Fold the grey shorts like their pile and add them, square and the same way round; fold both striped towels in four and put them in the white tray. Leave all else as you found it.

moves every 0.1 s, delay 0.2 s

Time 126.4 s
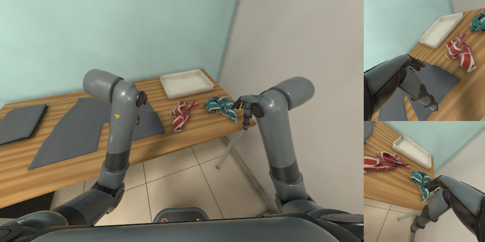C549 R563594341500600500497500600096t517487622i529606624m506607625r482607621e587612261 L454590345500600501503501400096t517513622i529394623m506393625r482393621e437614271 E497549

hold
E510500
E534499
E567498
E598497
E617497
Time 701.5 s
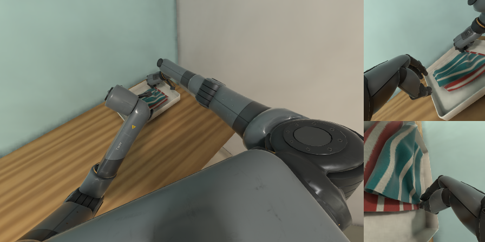C558 R452642415474585546404483478000t516539624i524550625m506548625r487548621e526575327 L436606344485597520558524422032t517477623i526429625m506429624r485429621e423612246 E478558

hold
hold
hold
hold
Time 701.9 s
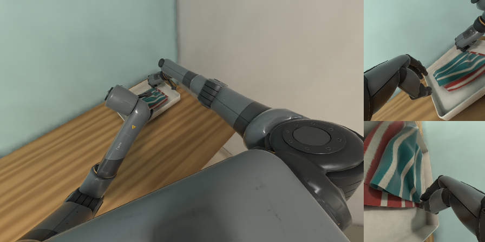C558 R453642415474585546404483478000t516539624i524550625m506548625r487548621e527576327 L436606344485597520558524422032t517477623i526429625m506429624r485429621e423612246 E478558

Rt507539478m500488492
Rt505527487i499486494m500496496r499506501
Rt502502497i501506499m500513500r499513501
Rt501483500i502519501m500522500r498523500
Rt501479500i502522499m500520500r498517500
Rt501478501i502520499m500517500r499509499
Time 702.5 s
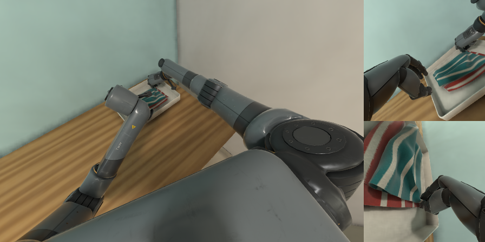C558 R453642415474585546404483478002t516539622i524556625m506558625r486559622e527576327 L436606344485597520558524422032t517477623i526429625m506429624r485429621e423612246 E478558

Rt500490500i501509499m500507500r499506499
Rt500498500i500502500
hold
hold
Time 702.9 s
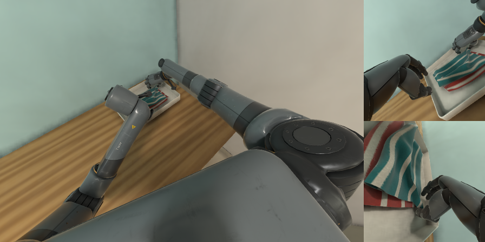C558 R453642415474585546404483478038t517519623i526574624m506573625r485570621e527576327 L436606344485597520558524422032t517477623i526429625m506429624r485429621e423612246 E478558

Ri500499500
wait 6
R501499500
R501498500
R501497499
R500495499
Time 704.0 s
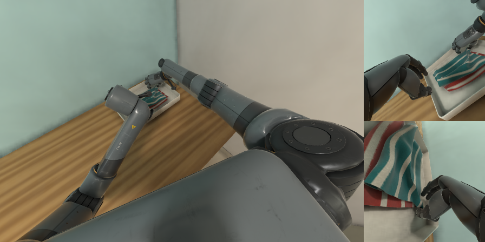C558 R453642415474585546404483478037t517520623i526573625m506573625r485573621e528576327 L436606344485597520558524422032t517477623i526429625m506429624r485429621e423612246 E478558

R502493499
R502490499
R503487499e517499504
R504485498
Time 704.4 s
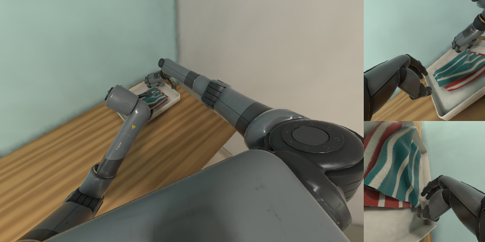C558 R453640415475585546404483478037t517520623i526573625m506573625r485573621e532577327 L436606344485597520558524422032t517477623i526429625m506429624r485429621e423612246 E478558

R505484497
R504485498
R502490499
hold
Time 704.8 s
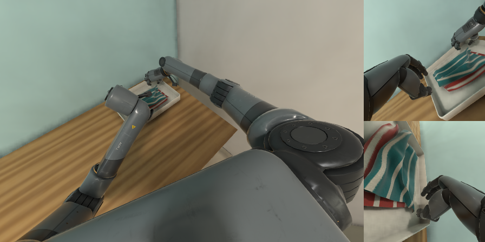C558 R455634414475585546404483478037t517520623i526573625m506573625r485573621e540577329 L436606344485597520558524422032t517477623i526429625m506429624r485429621e423612246 E478558

R500500500
hold
Rt500502500i500498500m500497500r500498500
R500499500499501500500t500504500i500495500m500495500r500496500
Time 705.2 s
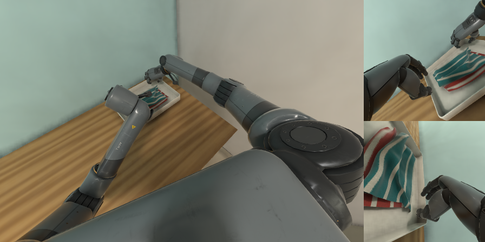C558 R456631414475585546404483478037t517520623i526573625m506573625r485573621e542577329 L436606344485597520558524422032t517477623i526429625m506429624r485429621e423612246 E478558

R500500501497503500500m500495500r500496500
R501501501496506500500t500504500r500497500
R501501502495508500500t500508499i500496499m500497499
R501502503495509500500t500500501i500499500m500499500
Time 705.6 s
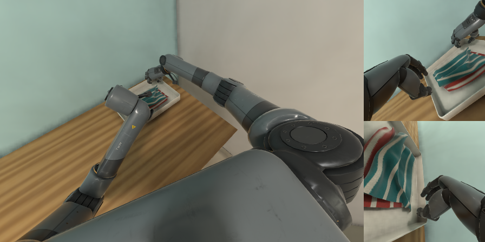C558 R456631414475586545403482481030t517523623i526569625m506569625r485570621e541577329 L436606344485597520558524422032t517477623i526429625m506429624r485429621e423612246 E478558

R501503503495510500500t500505499i500497499m500498499
R500505502495510500500t500498501i500501501m500501501
R500506503495509501500m500501500
R500507503495509501500i500502501
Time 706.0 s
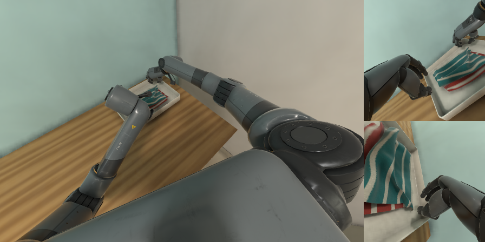C558 R456632415481589541402481496024t517527623i525567624m506567624r485568621e541577329 L436606344485597520558524422032t517477623i526429625m506429624r485429621e423612246 E478558

R501508503495509500500i500501500
R501513503496507500500
R500517503498504500500
R500517503499502500500
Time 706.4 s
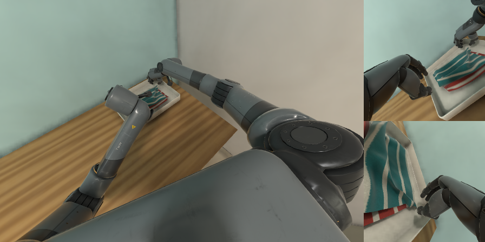C558 R457636416486593535403481512026t517526624i525568625m506568624r485568621e537577328 L436606344485597520558524422032t517477623i526429625m506429624r485429621e423612246 E478558

R500515502
R500509500
hold
hold
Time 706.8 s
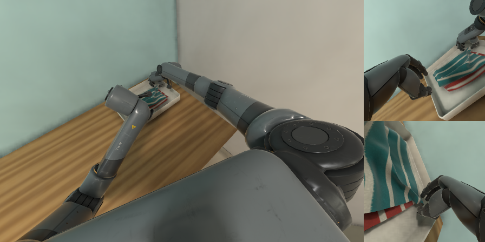C558 R457643417487593534403481516025t517526624i525568625m506568624r485568621e532577327 L436606344485597520558524422032t517477623i526429625m506429624r485429621e423612246 E478558

Rt501499500
Rt501503500i500497500m500498500r500498500
R500501500t501505500i500495500m500496500r500496500
R500500500i499495500m500496500
Rt500505500i499494500m500495500r500496500
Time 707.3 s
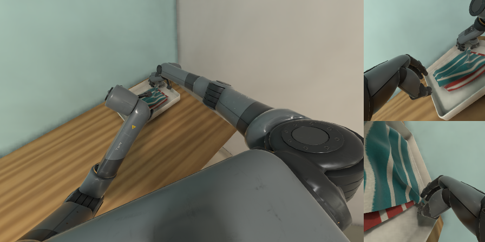C558 R457643417487593534403481515025t516527624i525568625m506568624r486568621e531578327 L436606344485597520558525422032t517477623i526429625m506429624r485429621e423612246 E478558

Rt500504500i499494500m500495500r500496500
R500499500t500504500i499494500r500496500
Rt500504500i499494500m500495500r500496500
Rt500504500i499494500m500495500r500496500
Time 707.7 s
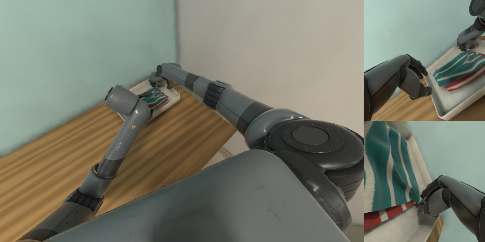C558 R457643417487593534403481515013t517532624i525561625m506562624r486563621e532578327 L436606344485597520558524422032t517477623i526429625m506429624r485429621e423612246 E478558

Rt500504500i499494500m500495500r500496500
Rt500505500i499493499m500495500r500496500
Rt500505500i499493499m500495500r500496500
Rt500506500m500495500r500496500
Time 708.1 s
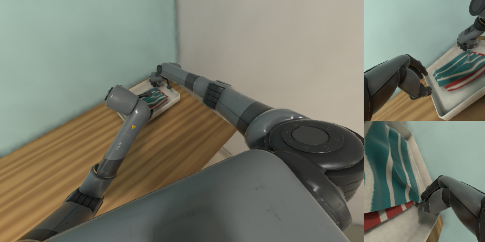C558 R457643417487593534403481515001t517537624i524554626m506556625r486558621e532577327 L436606344485597520558524422032t517477623i526429625m506429624r485429621e423612246 E478558

Rt500503499m500494499r500496500
Rt501505498i500497499m500496499r500495500
Rt502522493i499489496m500494497r501494500
Rt505537484i498481491m500491495
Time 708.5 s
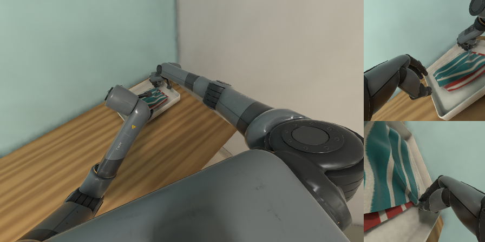C558 R457643417487593534403481515000t516535625i524551625m506552625r487553621e532577327 L436606344485597520558524422032t517477623i526429625m506429624r485429621e423612246 E478558

Rt507547475i498475487m500488493
hold
hold
Rt509536478
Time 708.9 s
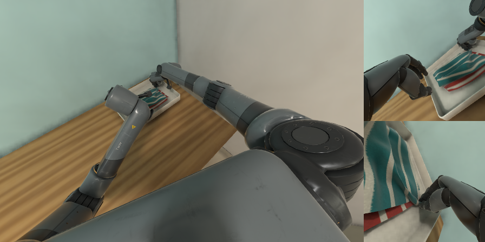C558 R457643417487593534403481515000t514545623i524550625m506548623r487548621e532577327 L436606344485597520558524422032t517477623i526429625m506429624r485429621e423612246 E478558

hold
R500498500501499500500
R499497500503498500500
R498496500504497500500
R497496500504497501500
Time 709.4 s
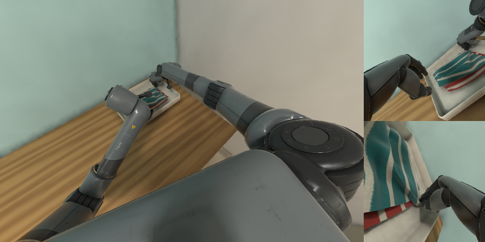C558 R457642417487592536403481513000t514545623i524550625m506550624r487548621e533578327 L436606344485597520558524422032t517477623i526429625m506429624r485429621e423612246 E478558

R497496500504497501500
R498497500503497500500
R500498501502498500500
hold
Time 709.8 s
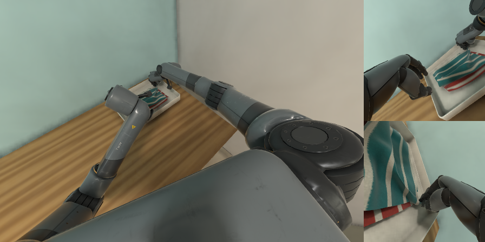C558 R455641418485590540402480508000t514545623i524550625m506550624r487548621e534578327 L436606344485597520558524422032t517477623i526429625m506429624r485429621e423612246 E478558

hold
hold
R499500500500500501500
R498500500501499501500
R496499501502498501500
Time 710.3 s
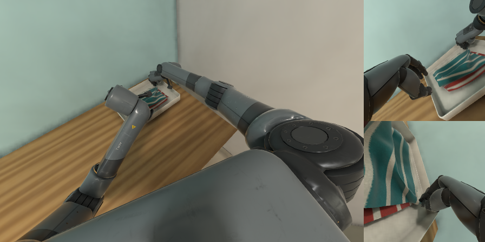C558 R455641418484590541402480507000t514545623i524550625m506550624r487548621e534578327 L436606344485597520558524422032t517477623i526429625m506429624r485429621e423612246 E478558

R494499501503498502500
R494499500504498502500
R494500499504497502500
R495500499503497503500
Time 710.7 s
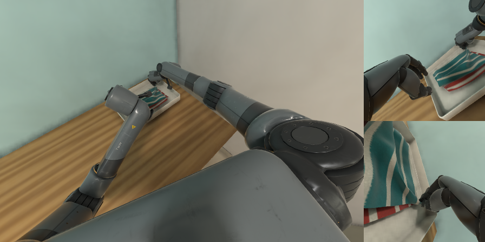C558 R454640418481588543403477504000t514545623i524550625m506550624r487548621e532578327 L436606344485597520558524422032t517477623i526429625m506429624r485429621e423612246 E478558

R495500499503498503500
R495502498503498502500
R495503498503497503500
R496504497503497503500
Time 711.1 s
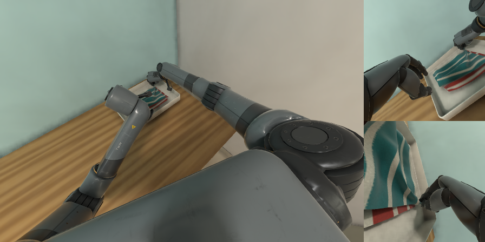C558 R451640418476585547403474499000t514545622i524550625m506550624r487548621e531579326 L436606344485597520558524422032t517477623i526429625m506429624r485429621e423612246 E478558

R496504497503498502500
R496504497502498502500
R497502498502499502500
hold
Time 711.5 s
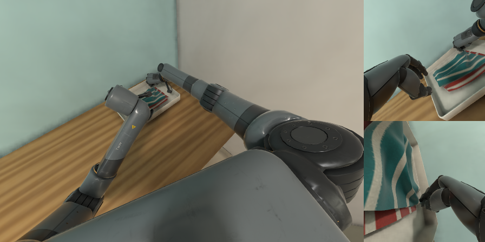C558 R449642417471582550405471494000t514545622i524550625m506550624r487548621e529580325 L436606344485597520558524422032t517477623i526429625m506429624r485429621e423612246 E478558

hold
R501500500
hold
hold
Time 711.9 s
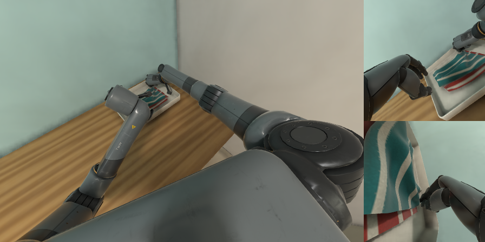C558 R448643417470580551405469492000t514545622i524550625m506550624r487548621e529580325 L436606344485597520558524422032t517477623i526429625m506429624r485429621e423612246 E478558

R499500499
hold
R498500498
R498500497
hold
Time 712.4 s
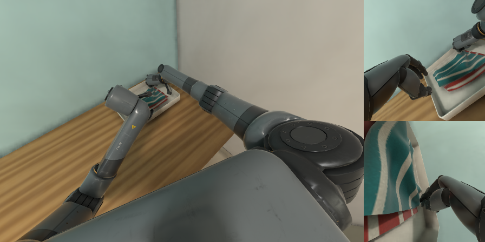C558 R448643417470580551405469492000t514545622i524550625m506550624r487548621e529581325 L436606344485597520558524422032t517477623i526429625m506429624r485429621e423612246 E478558

hold
hold
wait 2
R499499499t508532482i498478489m500491495r500501500
Rt505513493i499493496m500501498r499508501
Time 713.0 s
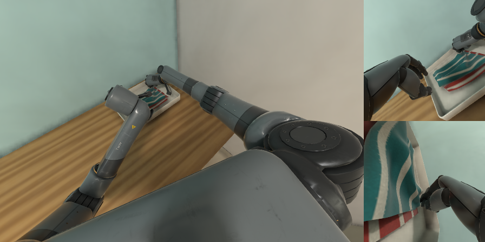C558 R448643416470580551405469492000t514545622i524550625m506550624r487548621e530581325 L436606344485597520558524422032t517477623i526429625m506429624r485429621e423612246 E478558

R500500499t503490500i501510500m500508499r499513501
Rt503482501i501515500m500514500r498517501
R500500500t504479502i502519500m500513501r499511500
Ri501511499r499507499
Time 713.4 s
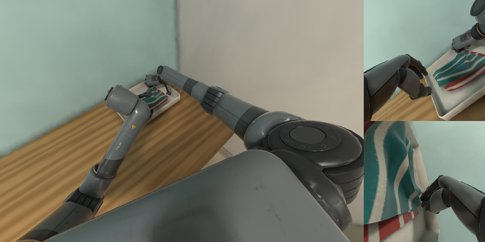C558 R447643415470580551405469492002t516539622i524557625m506557623r486559622e530582325 L436606344485597520558524422032t517477623i526429625m506429624r485429621e423612246 E478558

Rt500495501i500504500
Ri500499500
hold
R499500499
R499499498t500501500i500499500
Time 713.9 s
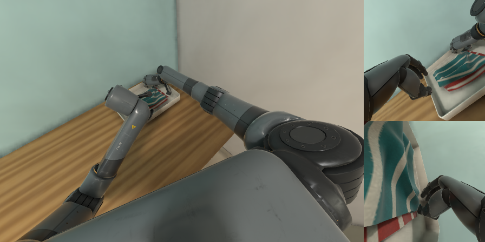C558 R447643416470580551405469492024t517526624i525568624m506566624r486566621e530582325 L436606344485597520558524422032t517477623i526429625m506429624r485429621e423612246 E478558

R499498499
R499496499
R499494500
R501492500e509498504
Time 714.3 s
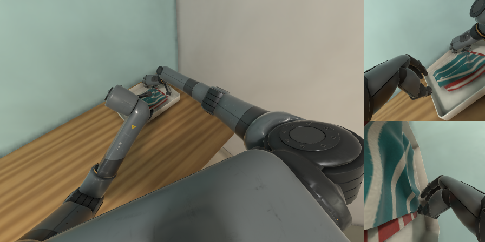C558 R447642415470580551405469492023t517527624i525566624m506566624r486566621e531582325 L436606344485597520558524422032t517477623i526429625m506429624r485429621e423612246 E478558

R502489499
R503487498
R505485497
R507484496
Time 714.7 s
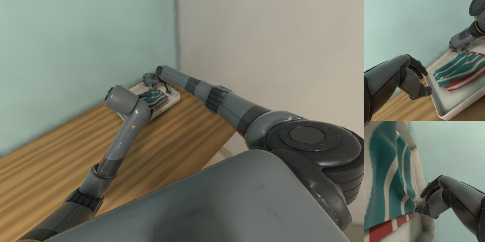C558 R447638415470580551405469492022t517528624i525566624m506566624r486566621e535582326 L436606344485597520558524422032t517477623i526429625m506429624r485429621e423612246 E478558

R508484496
R508485495
R509488494
R507491496
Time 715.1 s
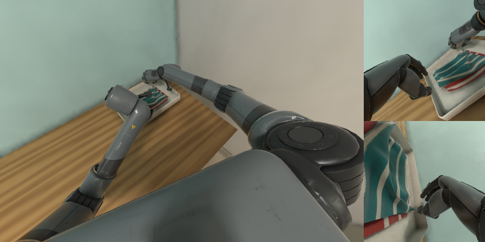C558 R450630413470580551405469492022t517528624i525566624m506566624r486566621e546582327 L436606344485597520558524422032t517477623i526429625m506429624r485429621e423612246 E478558

hold
hold
R500500500
hold
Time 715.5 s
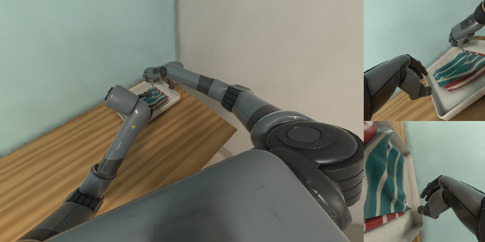C558 R452627412470580551405469492022t517528624i525566624m506566624r486566621e549582327 L436606344485597520558524422032t517477623i526429625m506429624r485429621e423612246 E478558

hold
R501498500 L500498500
R500492500e500489502 L500492500e500492500
R500484500e500480501 L500484500e500483500
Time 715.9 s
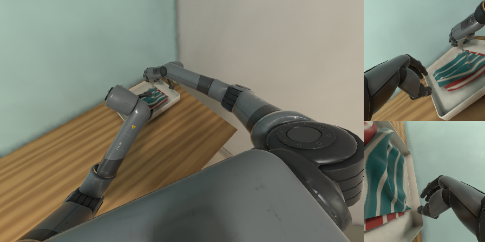C558 R453627412470580551405469492022t517528624i525566624m506566624r486566621e550582327 L436606344485597520558524422032t517477623i526429625m506429624r485429621e423612246 E478558

R500476500e500477501 L500477499e500478501
R500474499e501478501 L500474499e501479503
R500475499e501479501 L500475500e501480503
R500480499e500480500 L500479500e500480501
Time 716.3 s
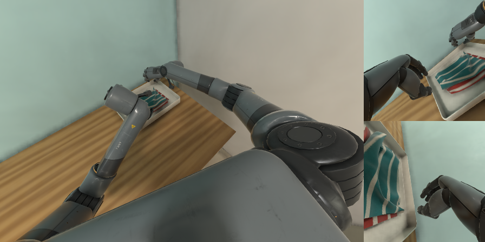C558 R453626412470580551405469492022t517528624i525566624m506566624r486566621e550580328 L436604344485597520558524422032t517477623i526429625m506429624r485429621e423612247 E478558

R500481500e499480500 L500481500e500480500
R500482500e498480500 L500482500e500480499
R500487500e497482499 L500487500e499481496
R500494499
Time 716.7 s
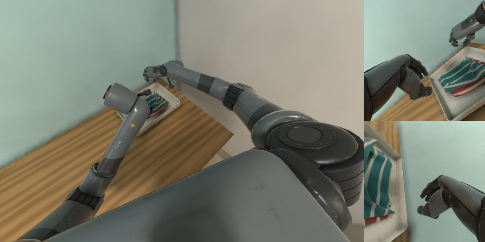C558 R453626412470580551405469492022t517528624i525566624m506566624r486566621e551581327 L436604344485597520558524422032t517477623i526429625m506429624r485429621e423613247 E478558

hold
R500501501
L500499500
hold
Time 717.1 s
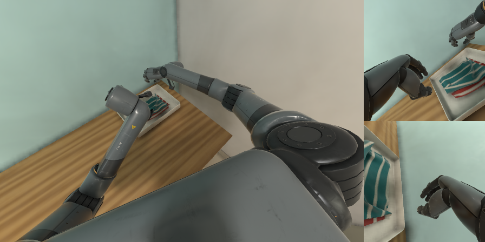C558 R453628412470580551405469492022t517528624i525566624m506566624r486566621e550581327 L436606344485597520558524422032t517477623i526429625m506429624r485429621e423612246 E478558

R501499499t500497500i500503500m500503500r500503500 L500499498t500504500i500496500m500496500r500496500
R506498496499501500500t500491500i501509500m500509500r499509500 L498500496t500510500i501491500m500491500r499490500
R512498493497504501500t500486499i501514500m500514500r499512500 L495501493501500501500t500515500i501486500m500486500r499486500
R520497487496507503500t500483499i502517500m500517500r498517500 L492501487503501502500t500518500i502483500m500483500r499484500
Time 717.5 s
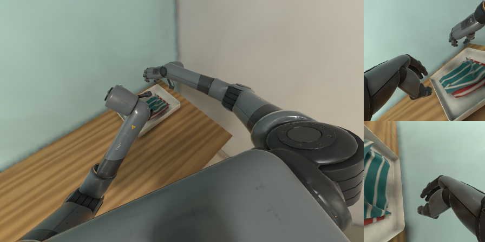C558 R453627412470580551405469492025t517526624i525567624m506568624r486568621e550581327 L436606344485597520558524422036t517479623i526427625m506427624r485427621e423612246 E478558

R527495482495509504500t500482500i502518500m500518500r499516501 L490502482504501503500t500519500i502482500m500482500r498483500
R532493478493510504500t500481500i502518500m500518500r498518500 L487503478504501503500t500517500i502482500m500482500r498483500
R534492477493512504500t500482500i502518500m500518500r498518500 L485503476504501503500t500516498i501485499m500483500r499486500
R536493477493512504500t500483498i501513500m500517500r498516500 L484504475505501503500m500489500
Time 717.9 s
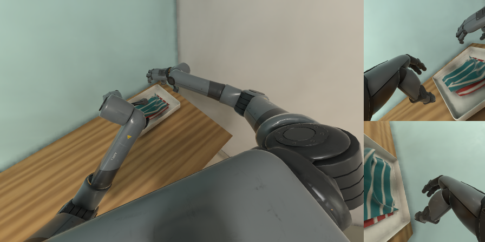C558 R465626404472583548407465508070t517504624i528591625m506591625r484589622e566586321 L431607336482595525556531423083t517503624i528403625m506404625r483404621e419614235 E478558

R537494477492512505500i501507499m500511500r499511500 L484504476505501503500i500496499r499494500
R537494478492513505500i500504499r499506500 L485504476505501503500r500496500
R537494478492513504500 L485503476504501504500e488493461
R538493477492512504500 L484504475504501504500e488490460
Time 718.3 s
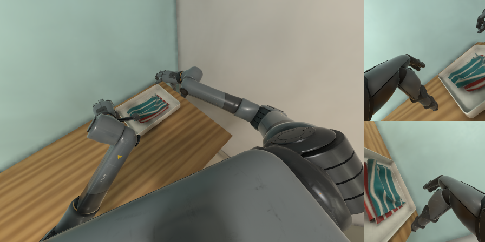C558 R481623393475587543413460529096t517488622i529602625m506607625r482606621e581594308 L424608326478592532553539425096t517512622i529394624m506393625r482394621e414614218 E478558

R537493477493512504500 L484505476505501503500e491488458
R537494478493513504500 L485504476505501503500
R537494478492513504500 L485504476504501503500
R537494478492512504500e517504464 L484504476504501504500
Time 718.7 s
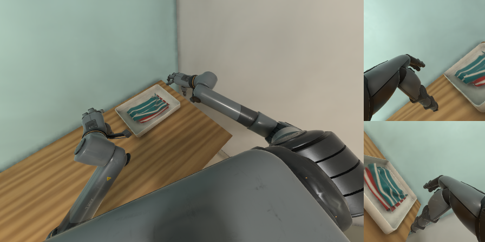C558 R497620383477589538423459549096t517487622i529605624m506607625r482607621e592598292 L417610316474588539550547427096t517513622i529394623m506393625r482393621e410608199 E478558

R536495478492512504500 L484504476505501504500
R534495480493511503500 L486504478505501503500
R530495483494510503500 L488504481503500502500
R522497488495507502500 L492503487502500502500
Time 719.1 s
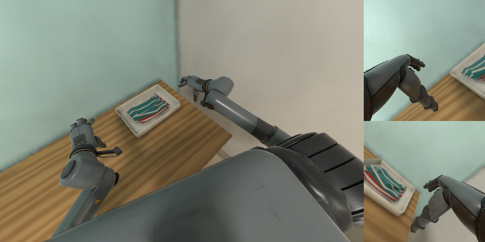C558 R511618374477592533435460565096t517487622i529605624m506607625r482607621e597599280 L411611307471584545546554429096t517513622i529394623m506393625r482393621e409602185 E478558

R513500493497504501500 L495502492
R506500497498502500500
L499501500500500500500
hold
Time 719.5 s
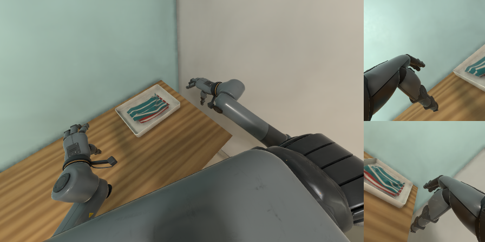C558 R519617369477593529443463573096t517487622i529605624m506607625r482607621e601598270 L407612302469582548545557431096t517513622i529394623m506393625r482393621e411595175 E478558

hold
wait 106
E504499
E520495
E547488
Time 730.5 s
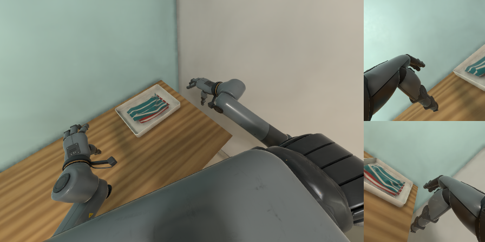C558 R520617369477593529443463573096t517487622i529605624m506607625r482607621e602597269 L408612302469582548544557431096t517513622i529394623m506393625r482393621e411595175 E478558

E578480
E608472
E631466
E647461
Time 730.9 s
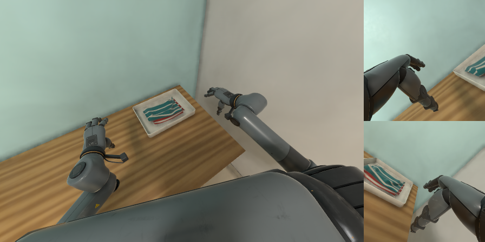C554 R549618360484593533460463584096t517487622i529605624m506607625r482607621e607598245 L425613320481582553528557423096t517513622i529394623m506393625r482393621e400596195 E491555

E655459
E653460
E642463
E622468
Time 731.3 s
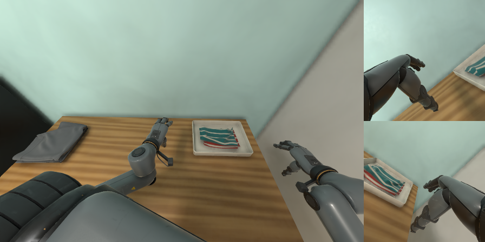C545 R615621302507593536519463591096t517487622i529605624m506607625r482607621e592601176 L491616345517582554476557421096t517513622i529394623m506393625r482393621e397599260 E528545

E595475
E563484
hold
hold
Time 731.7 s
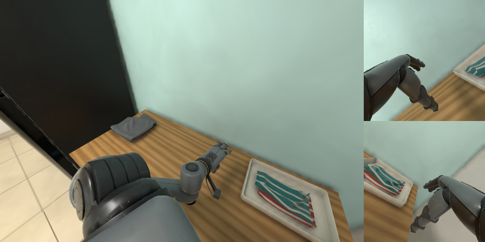C537 R635623230525593527563463568096t517487622i529605624m506607625r482607621e550604134 L552619330543582538438557445096t517513622i529394623m506393625r482393621e427602307 E559537

hold
hold
hold
hold
hold
